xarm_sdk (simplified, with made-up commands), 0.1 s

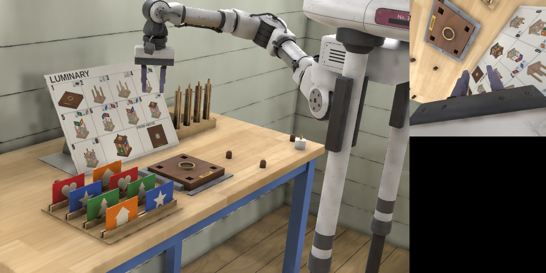R 714 210 1073, 0 0 -100, 61 79 0, 40. Base. Camera -516 1288 1509, 64 -69 -33, -71 -70 7
arm.set_servo_cartesian([714.2, 210.5, 1072.9, 179.8, 0.0, 142.5])
arm.set_gripper_position(309)
base.move(0.0, 0.0, 0.0)

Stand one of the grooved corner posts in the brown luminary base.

arm.set_servo_cartesian([742.1, 162.5, 1078.8, 179.8, 0.0, 132.5])
base.move(-0.1, 0.0, 0.0)
